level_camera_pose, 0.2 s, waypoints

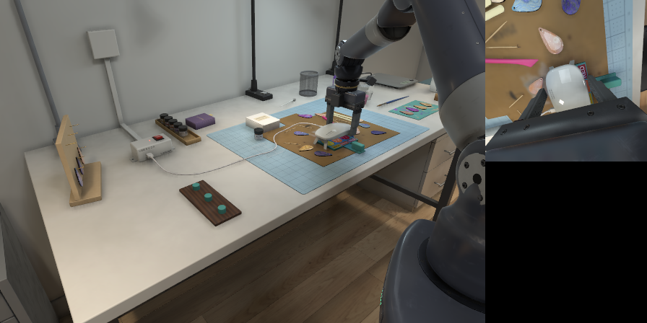R 297 398 922, 0 100 0, 57 0 -82, 82. Base. Camera 1193, -2 49 87, 100 3 0
R574600480500600500557500418082 B500500500

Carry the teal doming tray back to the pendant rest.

R574599480
